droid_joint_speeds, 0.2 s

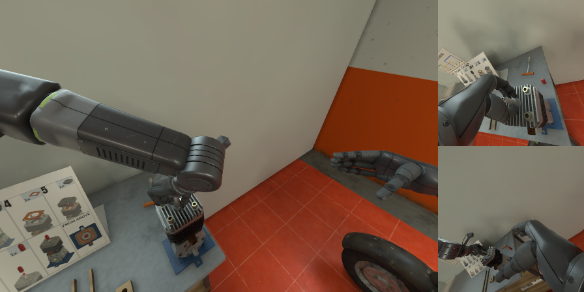R joints 25 127 -62 118 34 60 137, 279 -353 371, 1 98 -17, 100 -2 -6, 96, tips 15 -12 123, 21 106 124, 4 106 125, -13 107 122, -28 104 102. L joints 121 10 -110 118 94 -97 152, 350 52 259, 0 0 -100, -64 -77 0, 14, tips 15 -32 124, 24 -61 125, 6 -62 125, -10 -43 56, -22 -42 51. Torso joints 383. Base. Camera 76 -16 639, 79 -12 -61, -15 -99 0

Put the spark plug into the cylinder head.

[0.00, 0.00, 0.00, 0.00, 0.00, 0.00, 0.00, 0.00, 0.000, 0.000, 0.000, 0.000, 0.000, 0.000, 0.000, 0.000, 0.000, 0.000, 0.000, 0.000, 0.000, 0.000, 0.000, 0.04, 0.31, 0.01, 0.47, -0.65, 0.36, -0.83, 0.99, 0.000, 0.000, 0.000, 0.000, 0.000, 0.000, 0.000, 0.000, 0.000, 0.000, 0.000, 0.000, 0.000, 0.000, 0.000, 0.000, 0.000, 0.000, 0.00]
